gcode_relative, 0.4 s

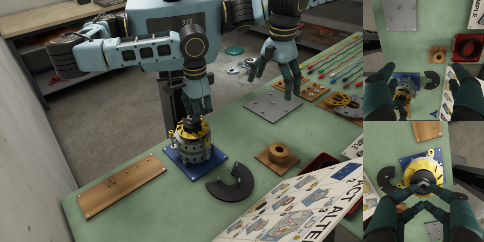R 380 20 171, 0 0 -100, -96 -27 0, 16, tips 18 -16 129, 19 16 130, -19 5 127, -19 -4 125. L 379 239 240, 0 0 -100, 87 49 0, 109, tips 19 63 132, 19 -62 132, -19 -63 131, -19 62 131. Base. Camera 917 -51 611, -76 3 -65, 11 99 -9

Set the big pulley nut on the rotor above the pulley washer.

T1 G91 G1 X14.3 Y-6.6 Z-0.3 A-0.1 B0.1 C-49.8 S1.8
T2 G91 G1 X0.0 Y0.0 Z0.0 A0.0 B0.0 C0.0 S108.5
